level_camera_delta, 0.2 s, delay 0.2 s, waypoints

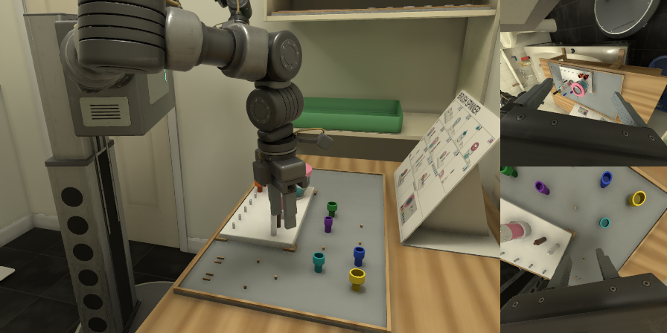R 54 332 636, 7 100 4, 38 1 -92, 46. L -47 109 1209, -7 80 -59, 53 53 66, 110. Base. Camera 440, -1 35 94, 100 2 0

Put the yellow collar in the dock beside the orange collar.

R590518431499501499500 L500500501 B500500500
